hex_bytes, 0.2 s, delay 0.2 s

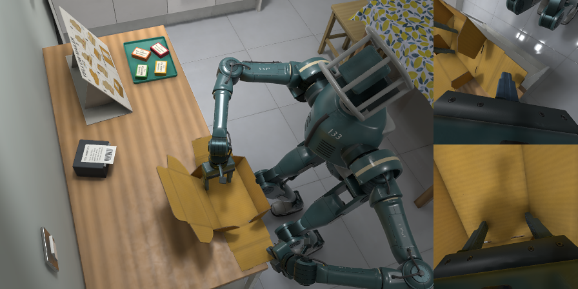R 85 1304 691, 5 99 -13, -92 0 -38, 80. L 261 1281 428, -30 78 55, 49 62 -61, 0. Base. Camera 2120, 5 83 55, 100 -6 0

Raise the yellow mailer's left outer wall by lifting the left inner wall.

80080080080080080045580991C8A282A7B883EFF6800800800
